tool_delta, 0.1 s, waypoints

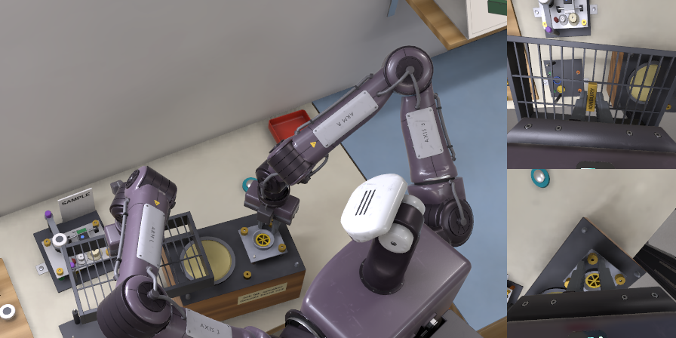R 140 1624 990, 0 100 0, 90 0 -43, 21. L -141 1557 860, 0 100 0, 94 0 34, 14. Base. Camera 1802, 5 82 58, 100 -7 0

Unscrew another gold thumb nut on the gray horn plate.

R531498500500499501499 L501501499500499499486 B500500500
